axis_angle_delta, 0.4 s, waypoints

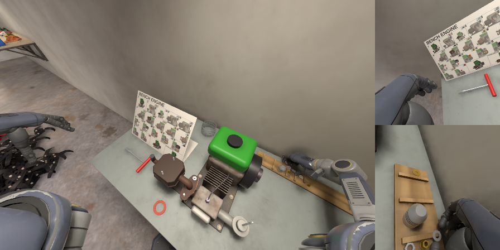R 453 -526 10, 0 0 -100, 94 34 0, 14, tips 17 27 107, 17 68 108, 6 44 74, -10 40 66, -21 39 59. L 297 434 362, 0 0 -100, -98 17 0, 96, tips 15 12 123, 21 -106 124, 4 -106 125, -13 -107 122, -28 -104 102. Base. Head 5 47. Camera 111 6 677, 68 5 -73, 8 -100 0

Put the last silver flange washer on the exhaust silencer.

right position: 0.0 0.0 -0.1; rotation: -0.12 -0.17 0.98 0.3; gripper: 0.6; thumb: 0.0 0.4 0.0; index: 0.1 -0.9 0.1; middle: 0.0 0.0 -0.1; ring: 0.0 0.0 0.0; little: 0.0 0.0 0.0
left position: 0.0 0.0 0.0; rotation: -0.99 -0.06 -0.13 0.3
base: 0.0 0.0 0.0
